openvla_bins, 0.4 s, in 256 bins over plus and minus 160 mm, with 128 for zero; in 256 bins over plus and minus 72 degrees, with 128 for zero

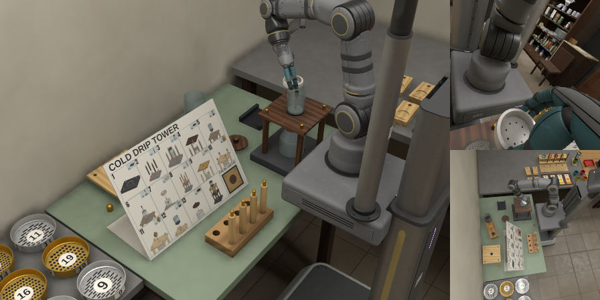R 200 -207 1686, 27 75 60, -3 63 -78, 53, tips 13 5 105, 20 71 105, 5 71 105. Base. Camera 1237, -1 -77 -63

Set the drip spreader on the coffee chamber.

139 126 155 129 135 134 122 128 128 128 128 128 128 128 128 128 128 128 128
